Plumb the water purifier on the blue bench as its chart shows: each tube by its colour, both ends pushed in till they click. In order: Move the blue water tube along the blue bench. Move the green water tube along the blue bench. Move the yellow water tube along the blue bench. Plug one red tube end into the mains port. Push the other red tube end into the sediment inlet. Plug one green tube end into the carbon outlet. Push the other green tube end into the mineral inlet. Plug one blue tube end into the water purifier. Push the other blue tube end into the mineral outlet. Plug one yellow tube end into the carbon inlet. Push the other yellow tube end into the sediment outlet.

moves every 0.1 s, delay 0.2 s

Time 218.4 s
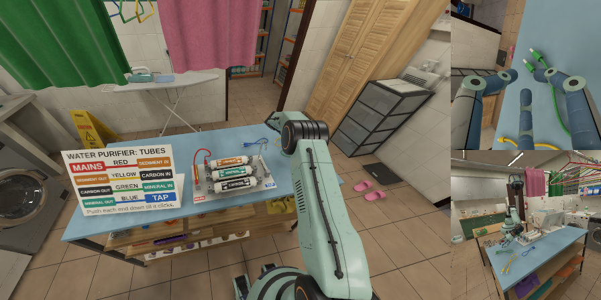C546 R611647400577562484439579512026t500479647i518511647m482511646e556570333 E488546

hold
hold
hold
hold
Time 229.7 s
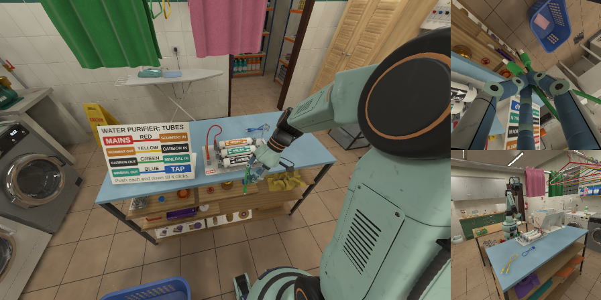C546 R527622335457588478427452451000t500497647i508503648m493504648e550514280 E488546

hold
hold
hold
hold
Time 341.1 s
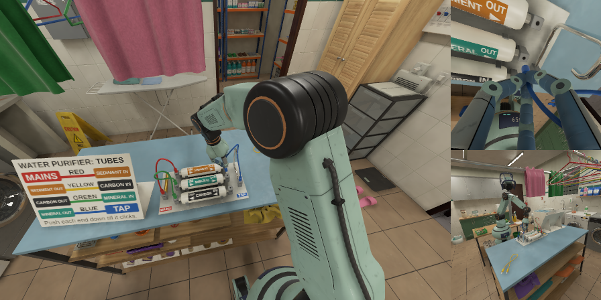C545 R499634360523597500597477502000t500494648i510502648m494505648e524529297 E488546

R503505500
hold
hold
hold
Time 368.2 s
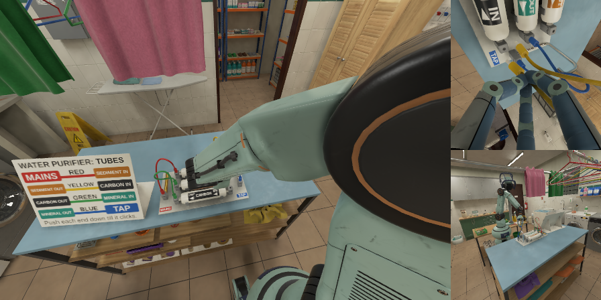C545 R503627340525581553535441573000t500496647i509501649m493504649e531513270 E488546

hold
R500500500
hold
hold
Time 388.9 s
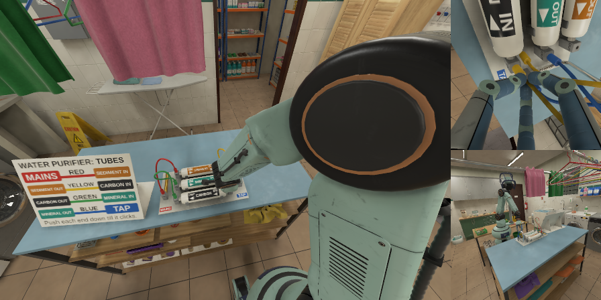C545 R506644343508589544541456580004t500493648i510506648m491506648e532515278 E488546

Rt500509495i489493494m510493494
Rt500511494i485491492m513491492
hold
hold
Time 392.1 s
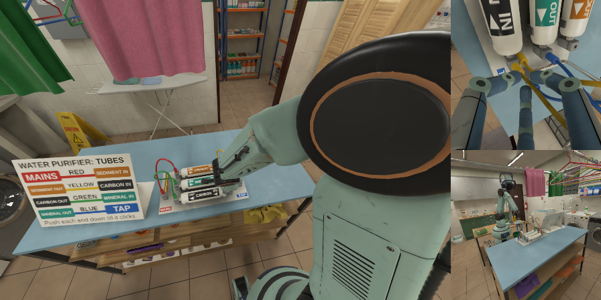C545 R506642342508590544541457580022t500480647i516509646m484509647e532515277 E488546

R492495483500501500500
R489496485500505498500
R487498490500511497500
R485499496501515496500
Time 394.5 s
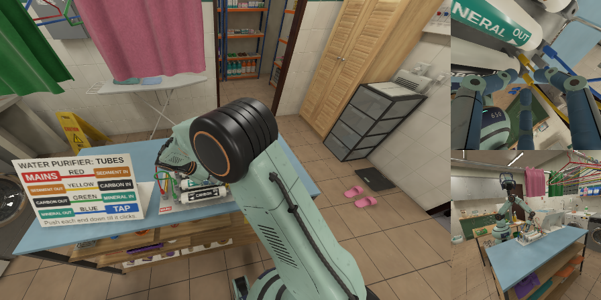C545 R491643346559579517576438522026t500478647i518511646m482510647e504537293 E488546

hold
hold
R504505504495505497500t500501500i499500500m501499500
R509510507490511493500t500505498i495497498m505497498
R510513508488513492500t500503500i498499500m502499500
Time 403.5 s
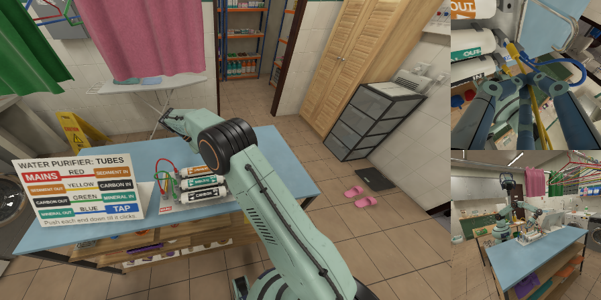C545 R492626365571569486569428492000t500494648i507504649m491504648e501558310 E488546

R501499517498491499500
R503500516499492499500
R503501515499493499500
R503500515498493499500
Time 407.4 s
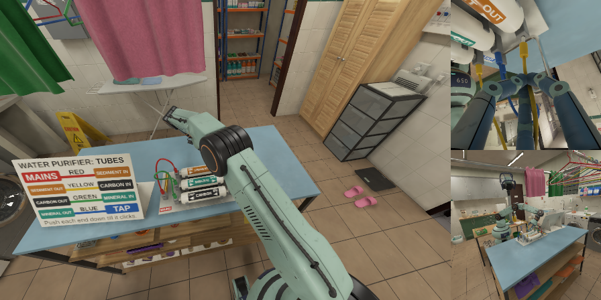C545 R493631376567574492563449559000t500495648i506504648m492502648e501564314 E488546

hold
R502502500
R500502503
R499502506
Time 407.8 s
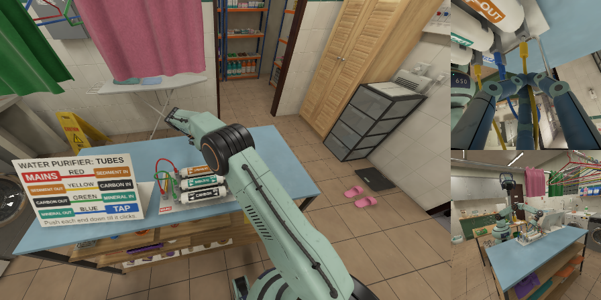C545 R494632376567574492563449559000t500495648i506504648m492502648e502563314 E488546

R498502507
R498503507
hold
hold
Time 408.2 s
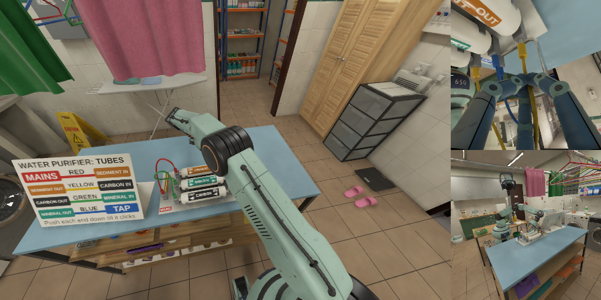C546 R494633378567574492563449559000t500495648i506504648m492502648e501567315 E488546

hold
R502502500502502502500t500514492i481489487m519491488
R503505500504505503500t500512494i485490490m515493491
R505507499506507504500t500510495i487492492m513495493
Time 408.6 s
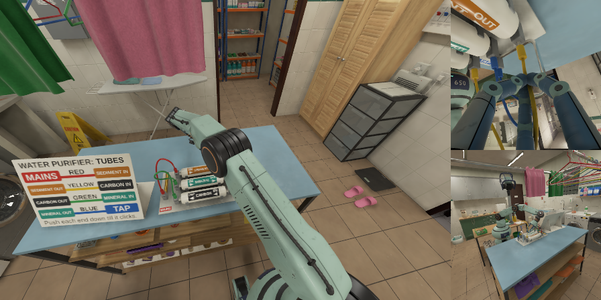C545 R494633379567574492563449559000t500495648i506504648m492502648e502567315 E488546

R507509498507508504500t500508496i489493494m511496495
R508510498508509505500t500507496i490494494m510496495
R507511499508509506500t500506497i491494495m510497496
R507511500509509506500t500505498m509498496
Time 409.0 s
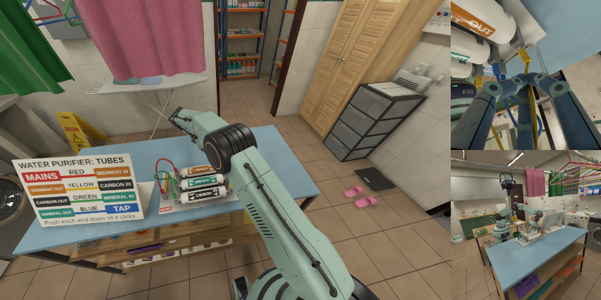C545 R496636378562578493571448546000t500495648i507505649m491502648e505561315 E488546

R507512500509510506500i492495496
R505512499509510506500t500504498m509498496
R502509499508509505500
R500505499505505503500i493495496
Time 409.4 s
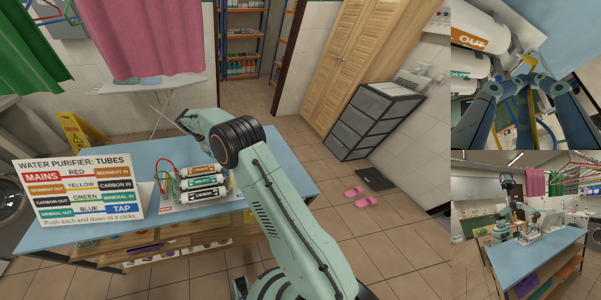C545 R498641378554584495581449528000t500496647i507505649m490502649e508555314 E488546

Rm508499497
R500500500
hold
R500500500500500501500t500504498i491494495m510498496
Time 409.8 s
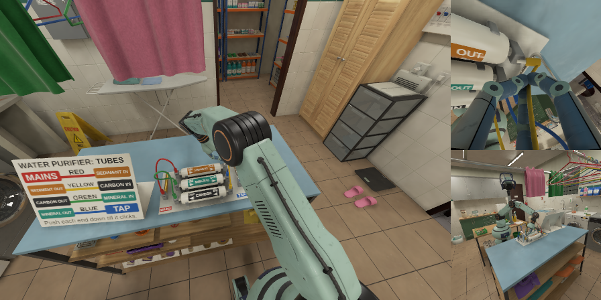C545 R498642378551586497584450520000t500496647i507505649m490502649e509554313 E488546

R500496501498499503500t500509495i485490491m516494492
R500491501496498504500t500514491i479487485m522491486
R500489501495498505500t500516490i476485482m525489483
R500489501495498505500
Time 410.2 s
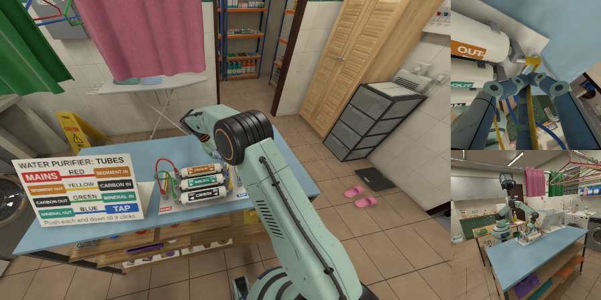C545 R498640378548587496586454522000t500496647i507505649m491502648e510553313 E488546

R501489501496498505500t500516490
R500489500496498505500i477485483
R500489500495498505500
R500489501495498505500
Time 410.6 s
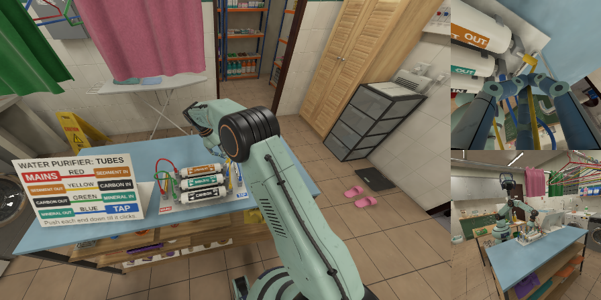C545 R498636378542590492588462528000t500496647i506505649m491502648e513550313 E488546

R501489501495498505500
R501490501496497505500
R500494501
R500498500499500501500
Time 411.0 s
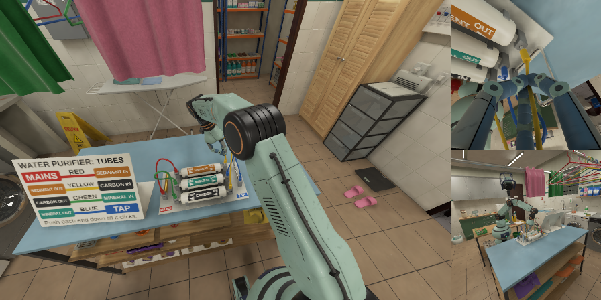C546 R498631378535593487589471534000t500496647i506505648m491502648e516549313 E488546

hold
hold
R499496500498498499500
R497493499495495499500
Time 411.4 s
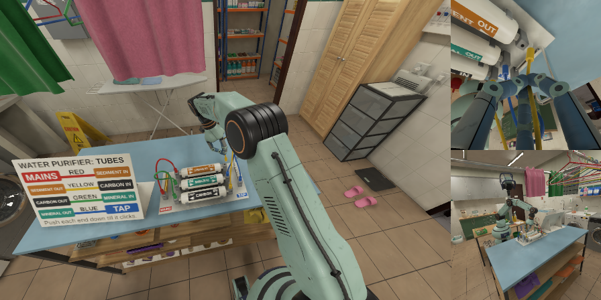C546 R498630378534593487590472534000t500496647i506505648m491502648e516549313 E488546

R496493499493493499500
R495495499493491499500
R495498498493491499500
R495499498493493499500
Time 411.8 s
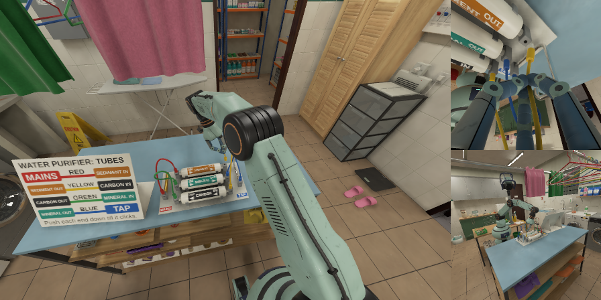C546 R497628377537591482585474545000t500496647i506505648m491502648e514552314 E488546

R497499499495496500500
hold
hold
hold
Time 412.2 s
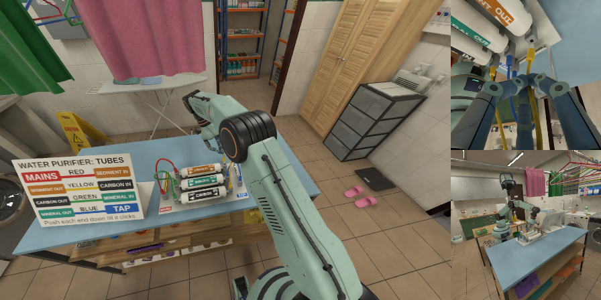C546 R495627377539590479582477553000t500496647i506505648m491502648e513555316 E488546

hold
R497503500
R495506500
R497506500
R500504500
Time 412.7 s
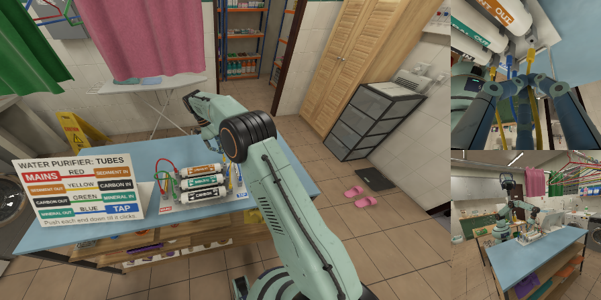C545 R495628377539590479582477552000t500496647i506505648m491502648e512556316 E488546

R502503499
R503504499
R503503499
R502502499
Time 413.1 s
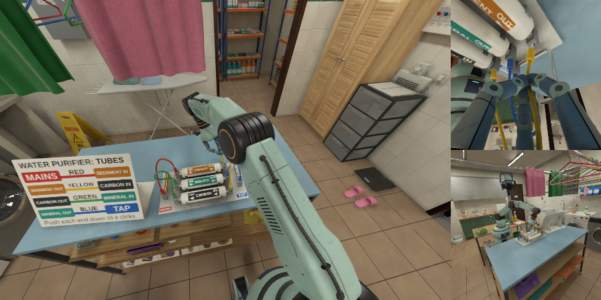C545 R495630376539590479582477552000t500496647i506505648m491502648e512556316 E488546

R502502499
R502502500
R501502503
R500502506
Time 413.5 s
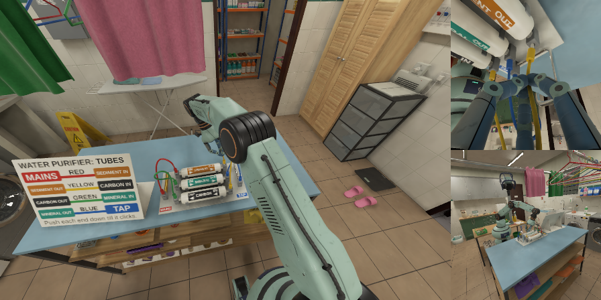C545 R496631376539590479582477552000t500496647i506505648m491502648e513555316 E488546

R499502507
R499503506
R500502504
R500502502
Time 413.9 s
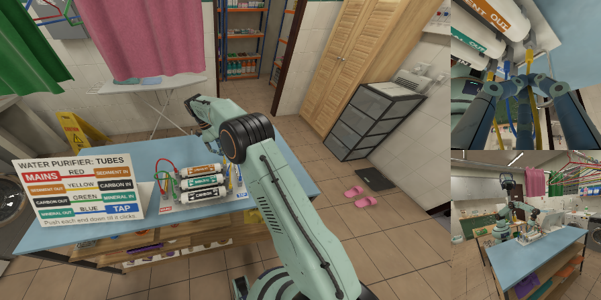C545 R496632378539590479582477552000t500496647i506505648m491502648e512558318 E488546

hold
hold
R499500498
R499500497
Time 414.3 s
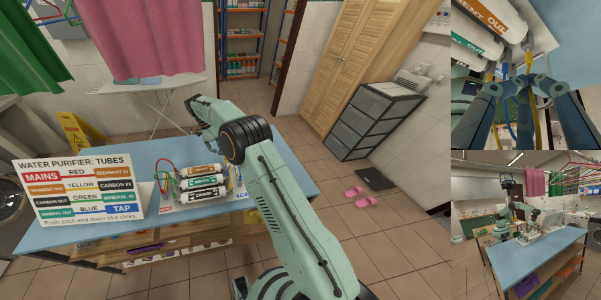C545 R496633379539590479582477552000t500497647i506505648m491502648e512559318 E488546

R499501497
hold
R500501499
hold
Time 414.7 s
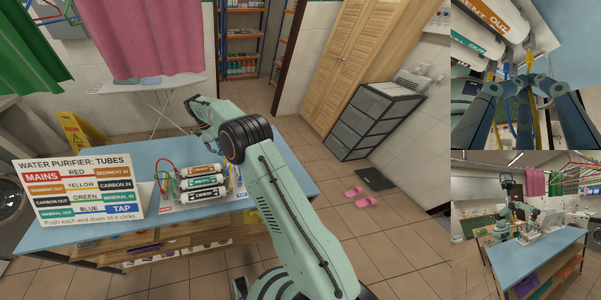C545 R495633378539590479582477552000t500496647i506505648m491502648e512558317 E488546

hold
hold
R501501501t500514492i480486485m522491486
R502501501t500505496i489492492m513496492
R503502501t500495499i501498497m503502497
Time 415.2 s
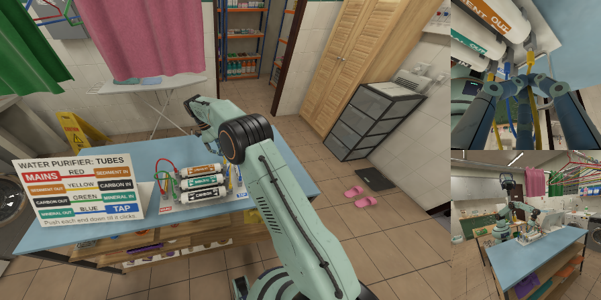C545 R495633378539590479582477552000t500496647i506505648m491502648e512558317 E488546

R503502501t500492500i505501498m499504498
R502502501t500491501m499505499
Rt500494501i504501499m499506500
Rt500498500m499505500
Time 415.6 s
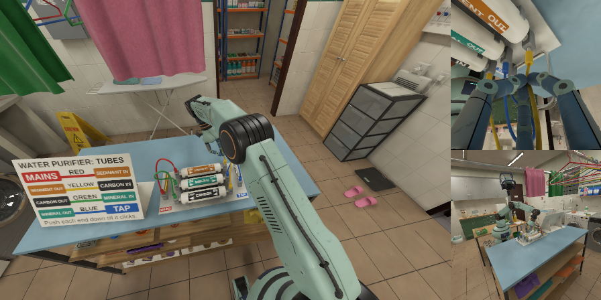C545 R496633378539590479582477552006t500489646i510506647m490504646e512558318 E488546

Ri501500500
Ri499500500
R500500500501500500500t500495500i504503500m495504500
R501501500503501499500m494504500
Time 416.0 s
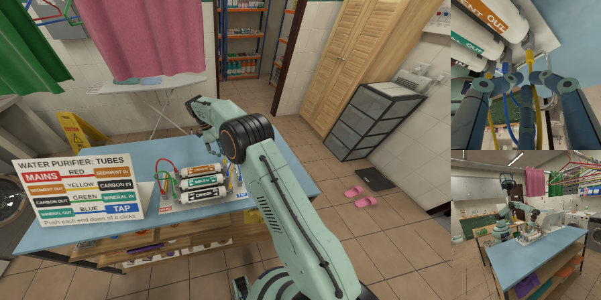C545 R496634378539590479582477552011t500487646i512506646m489508646e513558318 E488546

R501503500504502498500m494503500
R501505499508505497500t500498500
R501508499512507496500
R501509498513508495500
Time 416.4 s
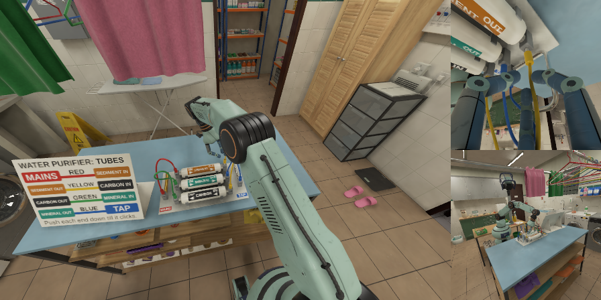C546 R497635378541590484583471547022t500483647i515509646m482511646e512555316 E488546

R501509499514508495500m501499500
R501509500513507496500m502498500
R502507500512506496500
R503505500508505497500m503498500
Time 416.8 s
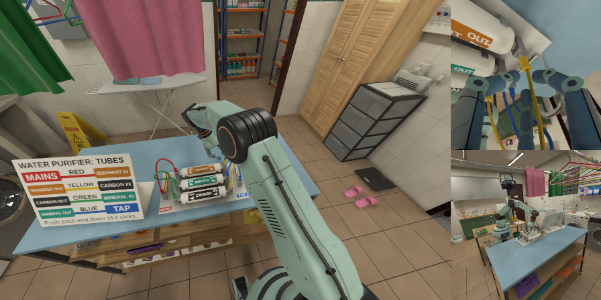C545 R498639378546589497585457530023t500482646i516509646m481511646e511551312 E488546

R502503500505503498500m503498500
R502502500
Rm503499500
hold
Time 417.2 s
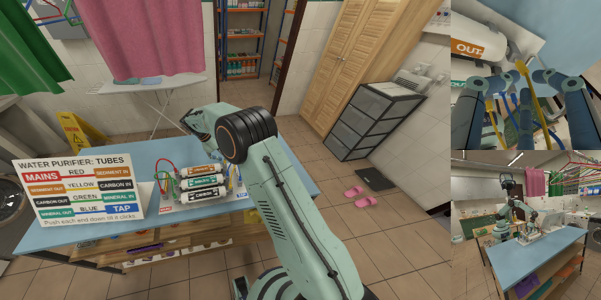C545 R499640378549587502585452521021t500482646i516509646m484509647e511550311 E488546

hold
R502501501
R504502501
R504502500
hold
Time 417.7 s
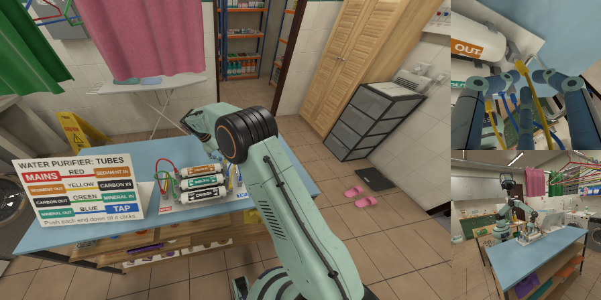C545 R499641379549587502585452521020t500482646i516509646m485509647e511550311 E488546

hold
hold
Rm500501500
hold
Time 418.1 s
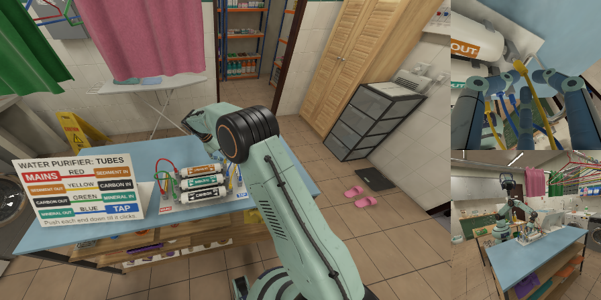C545 R500641378549587502585452521019t500482646i516509646m485508647e511549311 E488546

Rt500505500i497498500m505498500
Rm504498500
Rt500505500i497498500m504497500
Rt500505500i496498500m505497500
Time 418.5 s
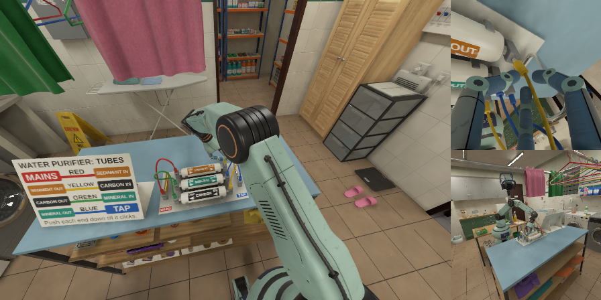C545 R500641378549587502585452521016t500484647i515509646m486508647e511549311 E488546

Rt500505500i496498500m505497500
Rt500505500i496498500m505497499
R500501501t500505500i496498500m506497499
Rt500505500i496498500m506497499
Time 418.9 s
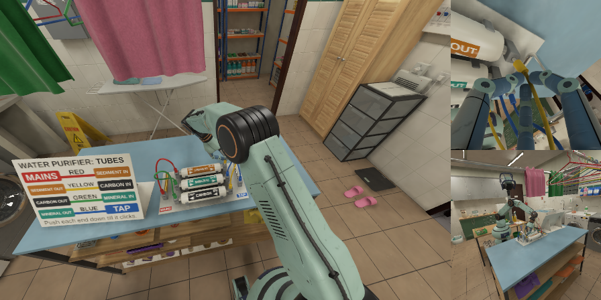C545 R500641378549587502585452521006t500491647i511506646m490505647e511549311 E488546

Rt500505500i496497500
Rt500506500i495497500m502499499
Ri494496499m502499498
Rt500505499i493495499
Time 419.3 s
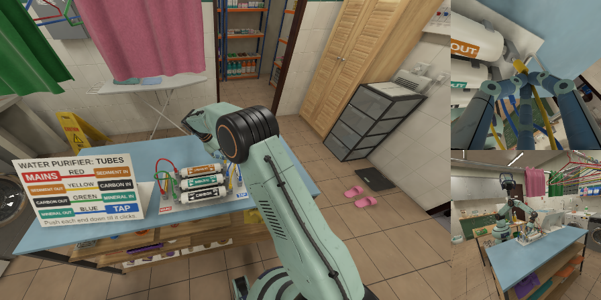C545 R500641379549587502585452521002t500495648i509506648m491505649e511550311 E488546

R499502500i493494498
Rt500505497i495495496m507497496
R499502499t500510494i489491492m515493492
R498503499t500516491i482487487m521489488
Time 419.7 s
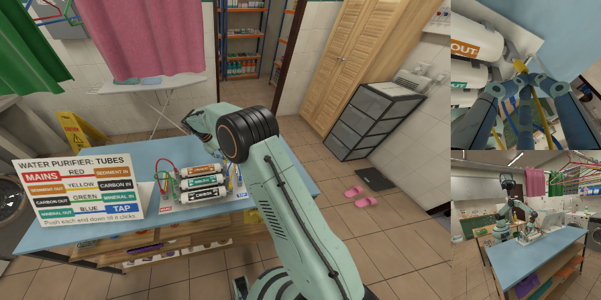C545 R500641379549587502585452521001t500496649i506506649m488505649e511550311 E488546

R498503499t500518489i478485483m525487484
hold
hold
hold
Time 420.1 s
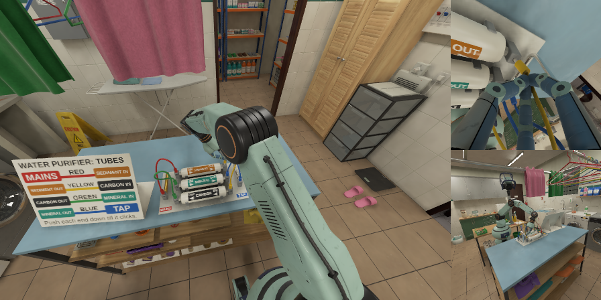C545 R499641378549587502585452521000t500499647i506507648m491505648e511550311 E488546

R499502498
R499501496
R499502496
R499503498
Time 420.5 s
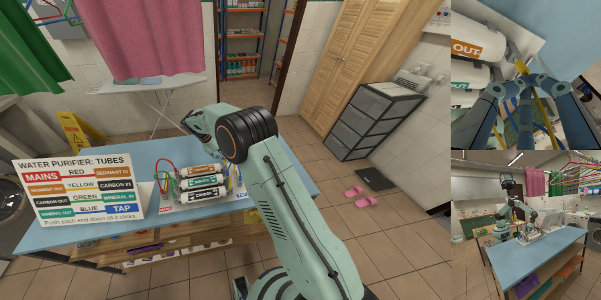C545 R499641378549587502585452521000t500499647i507507648m491505648e511549311 E488546

hold
R499502499
hold
hold
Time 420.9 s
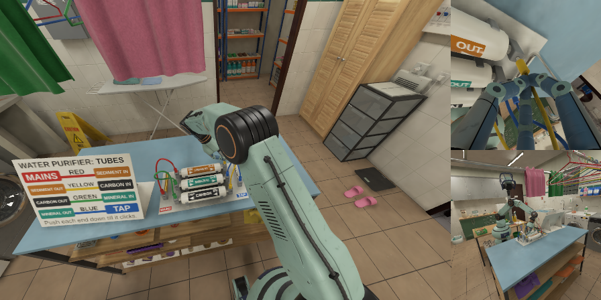C545 R499641377549587502585452521000t500499647i507507648m491504648e511549311 E488546

R500505500
R501509500
R501511500
R500512500
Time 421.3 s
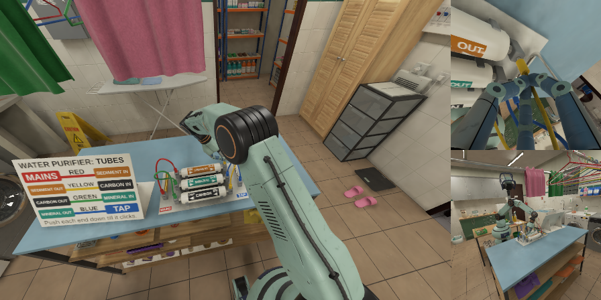C545 R499642377549587502585452521000t500499647i507507648m491504648e511550311 E488546

R501513500
R502513500i478483484
R501511500
R500508501m523487484
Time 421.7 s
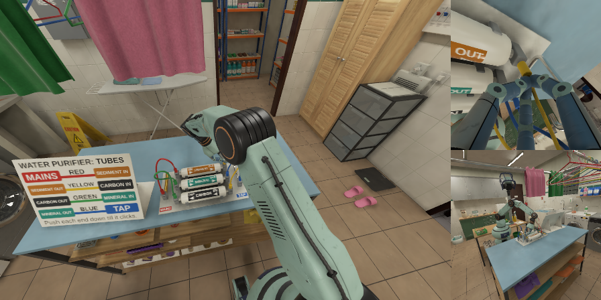C545 R499645377549587502585452521000t500502645i505510648m491505648e510551312 E488546

hold
hold
hold
hold
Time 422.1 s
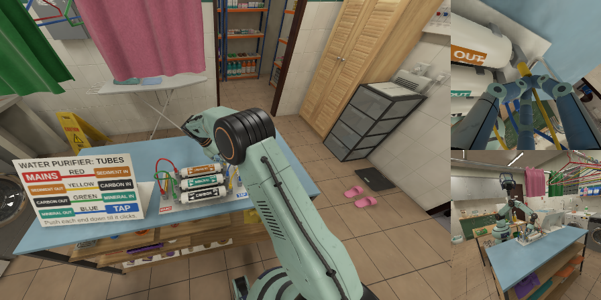C545 R499646377549587502585451521000t500502645i505510648m491505648e510551312 E488546

R502504500t500512493i481482486m521488486
R502500500t500510494i484483488m518489488
R502498500t500509495i486485490m516491490
R502497499t500508495i488486491m515492491
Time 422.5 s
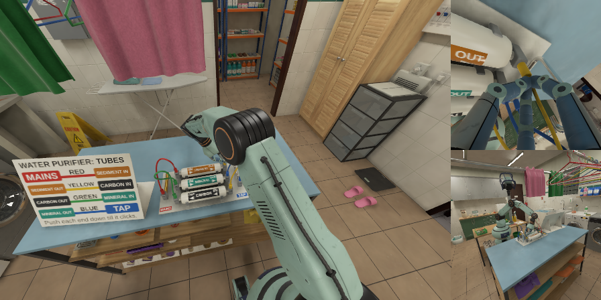C545 R499645377549587502585451521000t500501646i505510648m491505648e510551312 E488546

R502498499t500508496i488487492m514493492
Rt500508496i489488493m513494493
Rt500508496i489489493
Rt500508496i489490493m513495493
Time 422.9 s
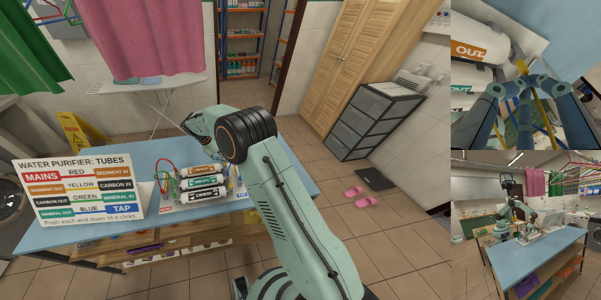C545 R499643377549587502585452521000t500499647i506507648m490503648e511550311 E488546

hold
Rm512495494
Rt500507496i490491493
hold
Ri490491494
hold
hold
hold
hold
hold
Rm512495494
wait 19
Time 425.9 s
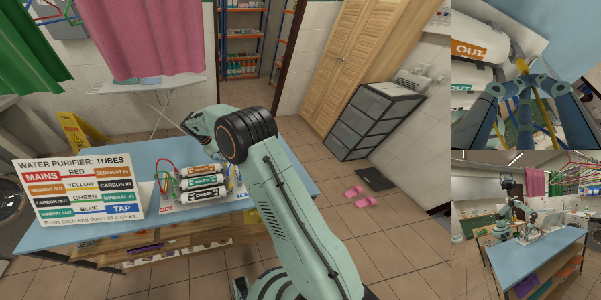C545 R499643377549587502585452521000t500498647i506507648m490504648e511550311 E488546

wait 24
R502499500
R502497500
hold
hold
hold
